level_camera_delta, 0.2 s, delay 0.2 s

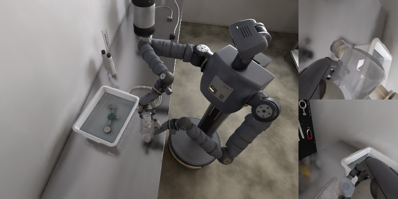R -6 789 420, 1 86 -51, -98 -9 -17, 20, tips 16 22 124, 15 71 125, 6 44 69, -10 40 61, -21 40 55. L -12 882 430, -84 -1 54, 32 -82 48, 73, tips 16 -2 124, 21 -90 125, 4 -91 125, -12 -93 121, -27 -89 109. Camera 1945, 1 83 55, 100 -1 0

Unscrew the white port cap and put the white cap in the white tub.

R500499501499423546485t501520495i503481494m500500497r500500496l500501497 L509500501500516490485t498467497i499518499m500510499r500506500l500498499
